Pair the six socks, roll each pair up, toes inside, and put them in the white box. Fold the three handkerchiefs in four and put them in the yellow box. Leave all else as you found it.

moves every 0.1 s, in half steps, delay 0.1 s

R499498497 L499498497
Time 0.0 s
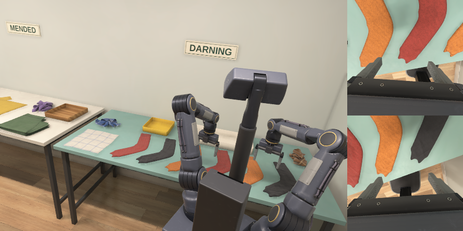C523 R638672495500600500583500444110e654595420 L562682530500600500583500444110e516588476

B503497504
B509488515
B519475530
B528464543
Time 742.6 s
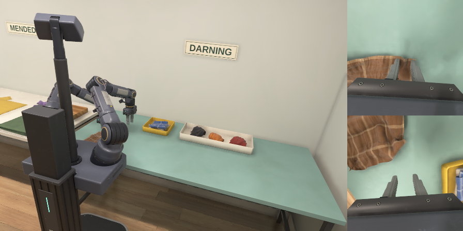C523 R431685620500600500544500590036e393598558 L376718644500600501548500588023e324615605

L497504493500500500497
L497504493
L498502492500500500497
L498504492
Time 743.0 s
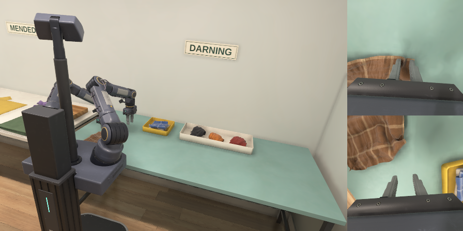C523 R431685620500600500544500590036e393598558 L375718644500600501548500588017e324614605

L497504493500500500497
hold
L499502497500500500497
hold
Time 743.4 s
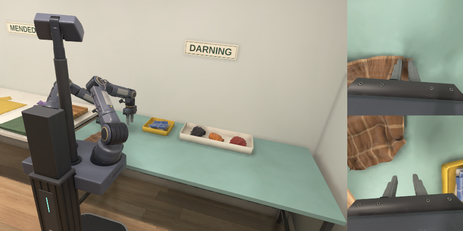C523 R431685620500600500544500590036e393598558 L375718643500600501548499587011e323614604

L499502497500500500497
hold
hold
L499502497500500500497
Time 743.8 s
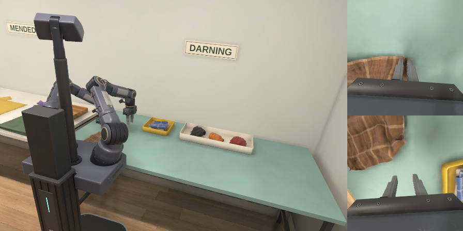C523 R431685620500600500544500590036e393598558 L375717643500600501548499587008e323613604

hold
L502502497500500500497
hold
hold
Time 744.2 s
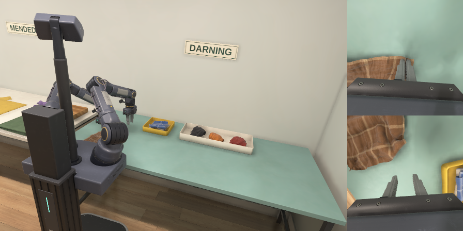C523 R431685620500600500544500590036e393598558 L375718643500600501548499587002e323613604

L501500498500500500506
hold
hold
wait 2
R481510504 L501496498495500492500
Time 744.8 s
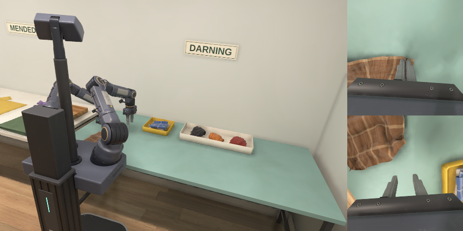C523 R431685620500600500544500590036e393598558 L375717643500600500549500587002e323613604

R462520511 L500494500489500483500
R450526515500502500500 L496492502488500478500
R451526513 L496492499488500478500
R452524512501502498500 L497492501488500478500
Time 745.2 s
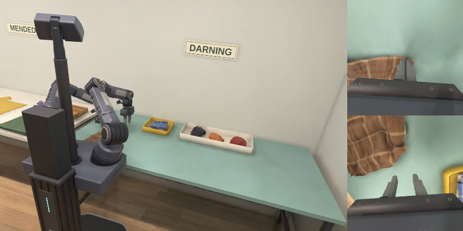C523 R425689623500600500545500589036e390601558 L374717643510599495548500588002e318616604

R452526512500502500500 L497494501486500477500
R453526510500502500500 L497494501488500478500
R455528511502502501500 L498496499488500478500
R453528510502502501500 L497496501486500477500
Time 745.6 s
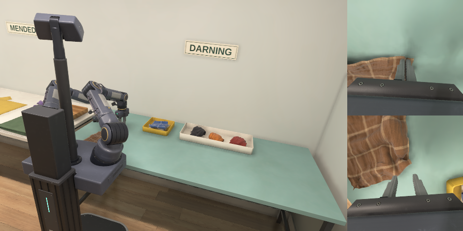C523 R415694625500600500546500589036e386606558 L373716644525596486548500588002e310622603

R456528509 L496496502486500477500
R454528508500502500500 L497496501486500477500e472550496
R458526509 L497496501488500478500
R473516504 L498498499493500486500
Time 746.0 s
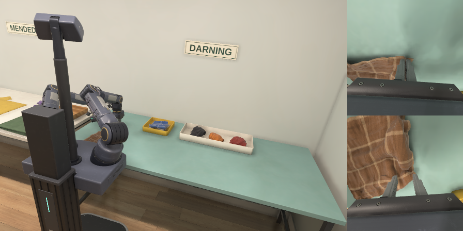C523 R405701628500600500547500588036e383612558 L373715644541588477548500587002e304630602

hold
L502496497
R501498498
hold
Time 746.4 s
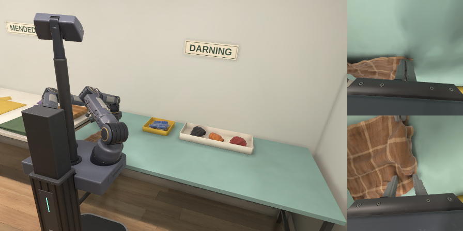C523 R401703629500600500548500588036e382614558 L372715645546585474548500587002e302634602

R501500498
R506510502500498500500
R507522507500496500500
R507530507499496502500
